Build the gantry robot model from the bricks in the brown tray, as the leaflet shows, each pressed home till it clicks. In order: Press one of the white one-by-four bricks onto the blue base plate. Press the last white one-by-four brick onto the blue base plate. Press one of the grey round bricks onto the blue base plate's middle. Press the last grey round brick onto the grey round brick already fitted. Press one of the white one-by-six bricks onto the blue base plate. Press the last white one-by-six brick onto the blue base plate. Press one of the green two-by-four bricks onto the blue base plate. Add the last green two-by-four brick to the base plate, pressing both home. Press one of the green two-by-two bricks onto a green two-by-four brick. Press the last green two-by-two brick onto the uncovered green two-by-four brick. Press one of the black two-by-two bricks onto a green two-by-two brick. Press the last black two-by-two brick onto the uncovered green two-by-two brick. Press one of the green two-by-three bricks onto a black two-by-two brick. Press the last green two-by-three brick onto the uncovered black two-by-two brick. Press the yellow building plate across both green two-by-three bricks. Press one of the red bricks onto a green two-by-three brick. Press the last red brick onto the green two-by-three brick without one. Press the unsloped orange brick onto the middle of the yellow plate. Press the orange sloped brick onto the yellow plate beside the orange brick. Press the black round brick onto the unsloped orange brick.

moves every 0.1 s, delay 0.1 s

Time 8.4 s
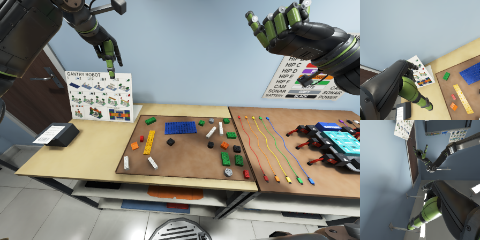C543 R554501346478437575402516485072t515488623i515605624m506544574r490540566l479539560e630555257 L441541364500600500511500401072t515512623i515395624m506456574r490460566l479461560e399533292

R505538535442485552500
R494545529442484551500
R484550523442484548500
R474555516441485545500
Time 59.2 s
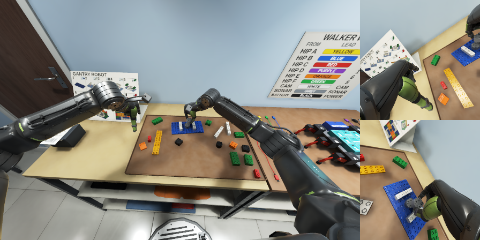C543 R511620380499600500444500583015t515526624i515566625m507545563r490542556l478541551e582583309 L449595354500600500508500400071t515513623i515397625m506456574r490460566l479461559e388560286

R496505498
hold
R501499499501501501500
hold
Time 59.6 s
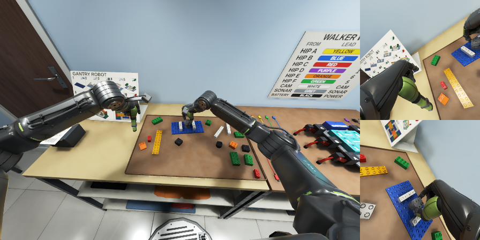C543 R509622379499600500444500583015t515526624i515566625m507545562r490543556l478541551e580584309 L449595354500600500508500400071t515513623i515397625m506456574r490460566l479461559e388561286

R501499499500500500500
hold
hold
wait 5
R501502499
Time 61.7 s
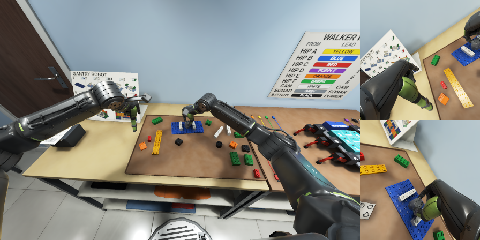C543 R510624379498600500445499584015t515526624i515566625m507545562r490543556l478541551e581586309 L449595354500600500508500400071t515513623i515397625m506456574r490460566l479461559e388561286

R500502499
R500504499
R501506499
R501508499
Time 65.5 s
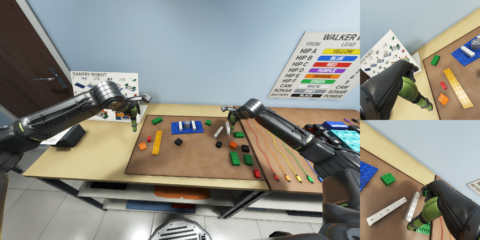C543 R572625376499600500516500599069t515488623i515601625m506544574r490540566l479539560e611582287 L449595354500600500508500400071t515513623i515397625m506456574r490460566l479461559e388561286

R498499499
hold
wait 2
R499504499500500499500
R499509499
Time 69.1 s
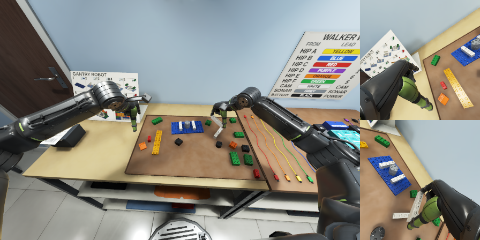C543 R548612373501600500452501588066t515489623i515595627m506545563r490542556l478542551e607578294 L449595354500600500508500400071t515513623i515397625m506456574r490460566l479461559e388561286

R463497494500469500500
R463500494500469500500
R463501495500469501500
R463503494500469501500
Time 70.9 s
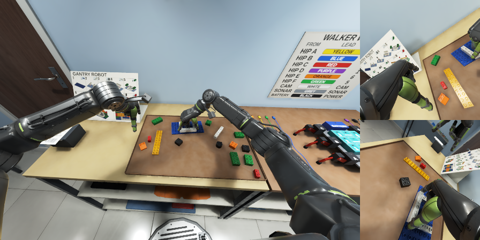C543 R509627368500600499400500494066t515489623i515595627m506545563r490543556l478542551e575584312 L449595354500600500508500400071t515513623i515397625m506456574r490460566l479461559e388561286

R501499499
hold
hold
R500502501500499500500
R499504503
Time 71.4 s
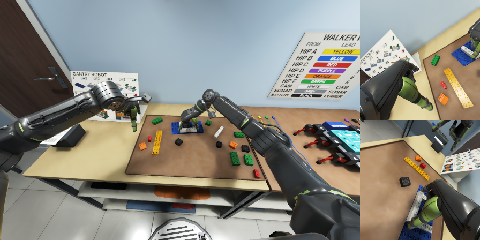C543 R510627368500600499400500494066t516489624i515596627m506545563r490543556l478542551e575584312 L449595354500600500508500400071t515513623i515397625m506456574r490460566l479461559e388561286

R499504502t500541502
R500502500
R500501500
hold
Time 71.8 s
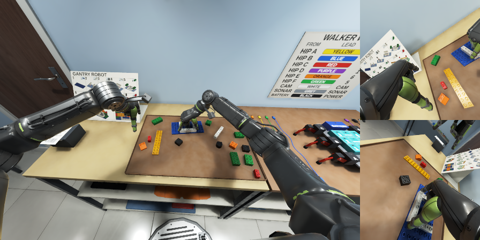C543 R509629369500600499400500493066t516490624i515596627m506545563r490543556l478542551e573584312 L449595354500600500508500400071t515513623i515397625m506456574r490460566l479461559e388561286

R501499500
hold
R500500499
R499500499
R500500499
R501501499
hold
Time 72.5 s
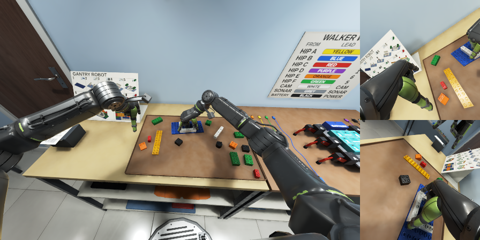C543 R509629369500600499400500493066t516490623i516596627m506545563r490543556l478542551e573584312 L449595354500600500508500400071t515513623i515397625m506456574r490460566l479461559e388561286

R501502498
R500505499
R500507499500500499500
R501509500
R501511500
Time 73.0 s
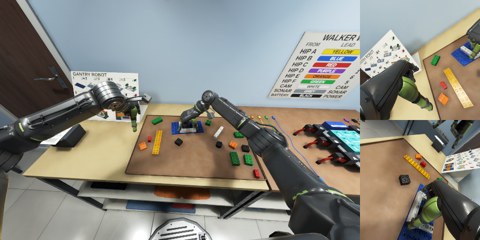C543 R509630370500600499400500493066t515489623i515596627m506545563r490543556l478542551e572584313 L449595354500600500508500400071t515513623i515397625m506456574r490460566l479461559e388561286

R501512500
R501511501
R501511501499500499500t500540503i501470501
R501511501499500498500
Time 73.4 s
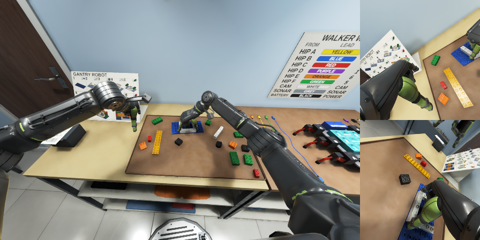C542 R509630371500600499400500493067t516489623i516596627m506545563r490543556l478542551e572584313 L449595354500600500508500400071t515513623i515397625m506456574r490460566l479461559e388561287

R501511500
R502510498
R502506497500500499500
R502502497500500500500
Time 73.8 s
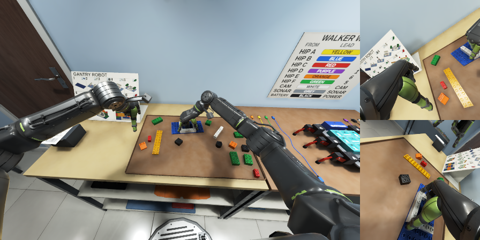C542 R509630370501600499400500493067t517488623i516594627m506545563r490543556l478542551e571584314 L449595354501600500508500400071t515513623i515397625m506456574r490460566l479461559e388561287

R502501498
hold
hold
R501500499t500520504i500486502
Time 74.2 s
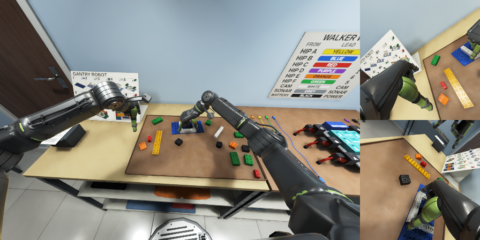C543 R509630369500600498400500493067t516488623i516594627m506545563r490543556l478542551e572584312 L449595354500600500508500400071t515513623i515397625m506456574r490460566l479461559e388561286

R500499499t501500500i500501500
R500498499t500498499i500502499
R500496499t500497499i500503499
R500490499
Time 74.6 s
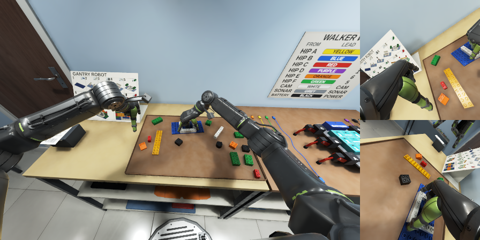C543 R509630369500600498400500493070t516485622i516596627m506545563r490543556l478542551e572584312 L449595354500600500508500400071t515513623i515397625m506456574r490460566l479461559e388561286

R500483499
R500471498i500505499m500500501r500499501l500500501
R501460497t500502501i500508498m500499506r500498503l501498503
R501458496499500499500t500503501i500509497r500499503l501497504
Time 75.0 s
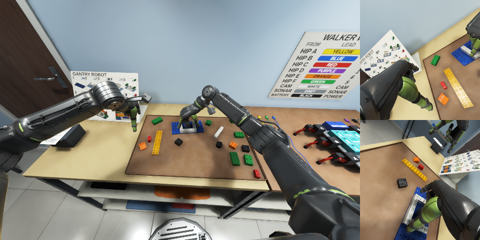C543 R509621369500600499400500493072t516484622i516596627m506545563r490543557l478542552e573582313 L449595354500600500508500400071t515513623i515397625m506456574r490460566l479461559e388561286

R501463496i499507498m500500506r500498506l500499504e501481506
R500474497t499502501m500500506r500499505l500500503
R500485498m500500505r500500504l500500503
R500493498i500503499r500500502
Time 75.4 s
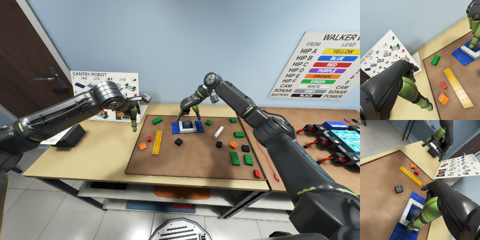C543 R509607368501600498400501493072t515487623i515603625m506544572r490540563l478540556e574575315 L449595354500600500508500400071t515513623i515397625m506456574r490460566l479461559e388561286

Rm500500502r500500502l500500502
hold
Rl501500501
Rr500500501 B500500499
B502500491
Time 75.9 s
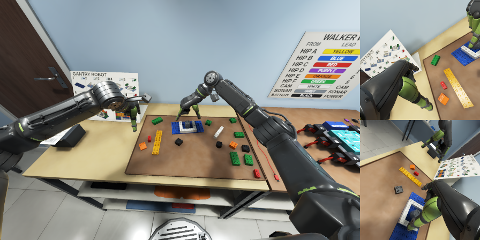C543 R509606368501600498400501493072t515488623i515605624m506544574r490541566l479540559e574574315 L449595354500600500508500400071t515513623i515397625m506456574r490460566l479461559e388561286

B504500475
B507500458
B509500444
B510500436
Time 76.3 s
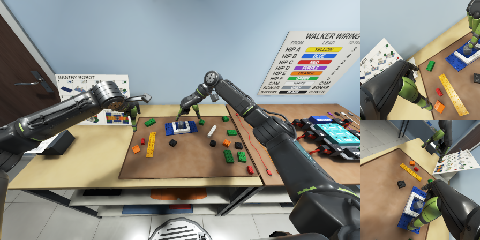C543 R509607369502600498400501493072t515487623i515605624m506544574r490541566l479540559e573574317 L449595354501600500508500400071t515513623i515397625m506456574r490460566l479461559e387561283

B510500434
B510500437
B509500444
B507500458
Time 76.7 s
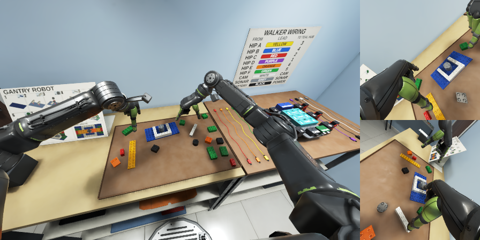C543 R509607368501600498400501493072t515487623i515605624m506544574r490541566l479540559e572574316 L449595354500600500508500400071t515513623i515397625m506456574r490460566l479461559e387561283

B504500475
hold
hold
hold
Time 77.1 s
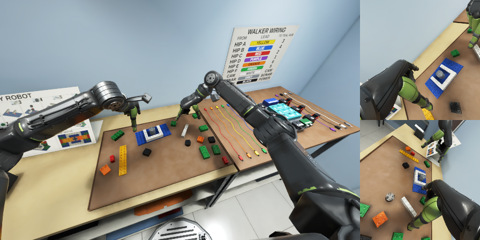C543 R509607368501600498400501493072t515487623i515605624m506544574r490541566l479540559e574574315 L449595353500600500508500400071t515513623i515397625m506456574r490460566l479461559e388561285

hold
hold
hold
hold
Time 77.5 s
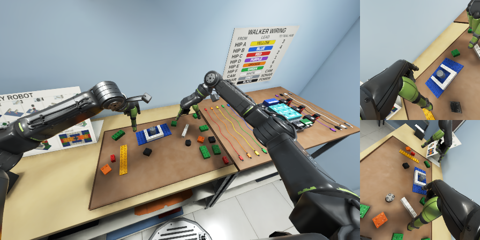C543 R509607368501600498400501493072t515487623i515605624m506544574r490541566l479540559e574574315 L449595354500600500508500400071t515513623i515397625m506456574r490460566l479461559e388561286

hold
R507497497500502500500t500510502i500491502 L507501500500501500500
R515495495500505500500i500488502 L515504503500503500500
R528493492500510500500t500508501i500493501 L529511507500506500500
R538491489501514500500t500504500i500497500 L541517511500508500500
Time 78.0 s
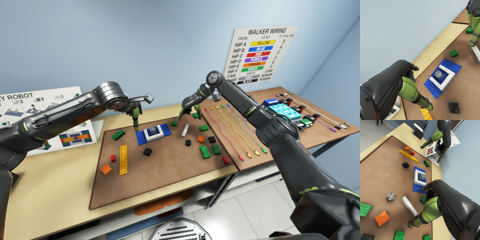C543 R512606367501600498400501496061t515495625i515597626m506544574r490541566l479540559e578574314 L452596354501600500506500400071t515513623i515397625m506456574r490460566l479461559e390561287

R546491486501516500500t500503500i500497500 L550523513501510500500
R550490485500518500500t500504500 L554525514501511500500e538512523
R552490485500519500500t500504500i500497500m500500499 L555525514501512500500e540511521
R552490485500519500500t501514501i501487501m500500497r500500498l500500498 L554525514501512500500e542511519
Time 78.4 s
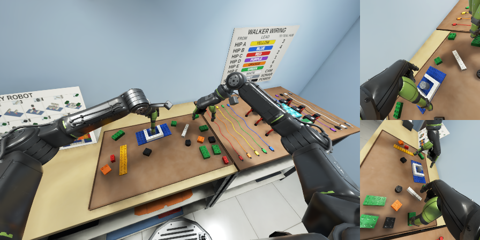C543 R530602362501600499402501520053t515500625i515592626m506544574r490541566l479540559e596575304 L472605360501600500492500400071t515513623i515397625m506456574r490460566l479461559e403566296

R550490485500519500500t500504500i500496500m500500499r500500499l500499500 L553526514501511500500e544512516
R546490486500517500500t500514500i500487500m500500498r500500498l500500499 L551525514501510499500
R539491488500515500500t499493499i499508499m500500502r500500501l500500501 L545521512501509499500
R532494490500512500500t500493499l500500501 L536517509501508499500
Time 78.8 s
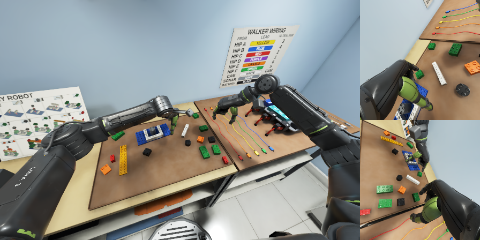C543 R552598357500600499411500546039t515509625i515584626m506544572r490540565l479539558e613572289 L495617367500600500476500403071t515513623i515397625m506456574r490460566l479461559e421571304

R522496492500508500500 L523513506501506500500
R513497494500505500500 L513509504501503500500
R505498497500503500500 L505503501
Rt500499500 L501500499
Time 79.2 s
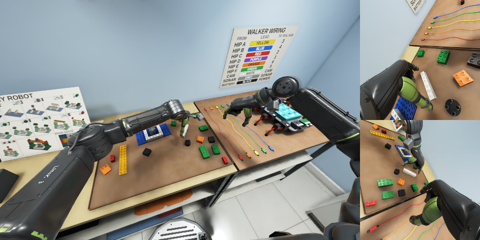C543 R562597354500600500418500557050t515503624i515592626m506544574r490540566l478539559e619569280 L507623370500600500467500405071t515513623i515397625m506456574r490460566l479461559e432574305

L499499499
hold
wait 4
L498499499
hold
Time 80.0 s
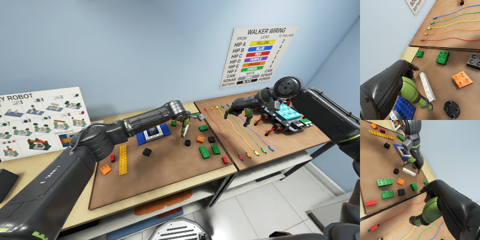C543 R563597354500600500419500558051t515502624i515592626m506544574r490540566l478539559e620569279 L507623370501600501467501405071t515513623i515397625m506456574r490460566l479461559e433574305

hold
hold
L499504499499501500500
L498510499
L499514499
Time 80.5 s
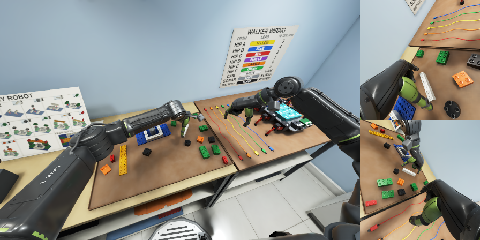C543 R563597354500600500419500558051t515502624i515592626m506544574r490540566l478539559e620569279 L507624370501600500467500406071t515513623i515397625m506456574r490460566l479461559e433575305

L499513499500500499500
L499508499
L499504499
hold
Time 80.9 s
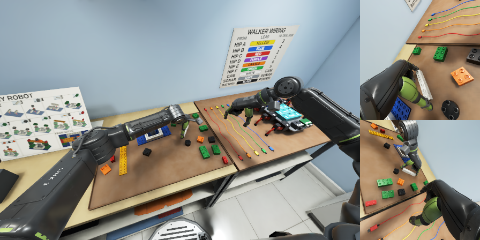C543 R563597354500600500419500558051t515502624i515592626m506544574r490540566l478539559e620569279 L507630370501600499466500406071t515513623i515397625m506456574r490460566l479461559e433578304

hold
Lt500495502i500505501
Li500505501
L499499499t500499500i500503500
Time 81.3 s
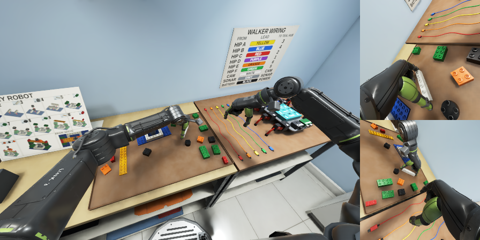C543 R563597354500600500419500558051t515502624i515592626m506544574r490540566l478539559e620569279 L507630370501600499467500406068t515512623i515400626m506456574r490460566l479461559e433578304

Lt500488503i500508502m500500499r500500499
Lt500474505i500520503m500500497r500500497l500500498
Lt501462504i501530502
Lm500500497r500500497l501500497
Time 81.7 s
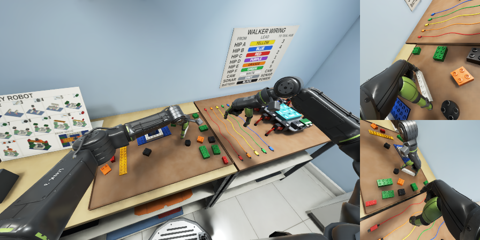C543 R563597354500600500419500558051t515502624i515592626m506544574r490540566l478539559e620569279 L507630370502600500467500406066t515511623i515403626m506456572r490460564l479461558e433578304

Li501530501m500500497r500500497
Lt501465503m500500497l501500498
Lm500500497r500500497l500500498
hold
Lm500500497r499500497l500500498
hold
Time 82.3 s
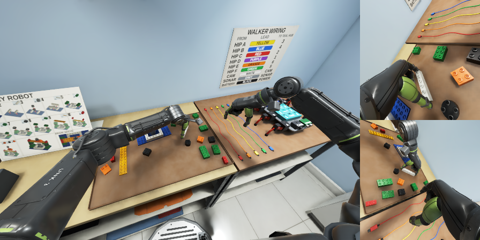C543 R563597354500600500419500558051t515502624i515592626m506544574r490540566l478539559e620569280 L507630370501600499467499406065t515509624i515404626m506456567r491460560l479461554e433578304

L499498499m500500497r500499498l500499498
L496492500500502500500
L491483501500504500500e491489502
L482470501500508500500m500499498r499499499l500499499e481482502
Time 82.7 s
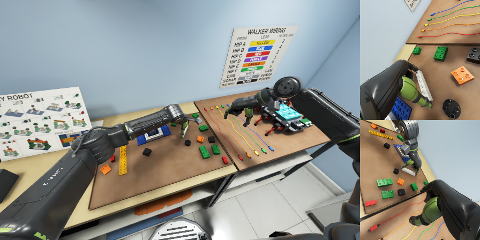C543 R563597354500600500419500558051t515502624i515592626m506544574r490540566l478539559e620569279 L506628370501600499465499406064t515509624i515403626m506456564r491460557l479460552e433577304

L472461502500512500500e473480500
L459461505500518500500e466482496
L448470506500523499500r500498499l500499499e462486492
L440482507499526499500e466496489
